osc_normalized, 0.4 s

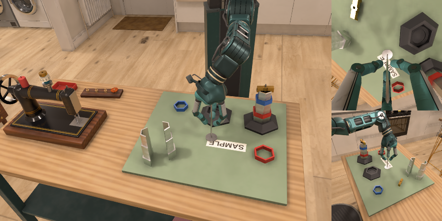R 491 -183 101, 1 0 -100, -17 99 0, 21, tips 0 -19 153, 16 9 153, -17 10 153. Base. Camera 1161 -284 713, -77 -5 -64, 3 99 -11

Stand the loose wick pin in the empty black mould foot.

[0.000, 0.000, 0.000, 0.000, 0.000, 0.000, 0.89, 0.000, 0.049, 0.003, -0.029, -0.021, 0.000, 0.028, -0.021, 0.000, 0.000, 0.000, 0.000]
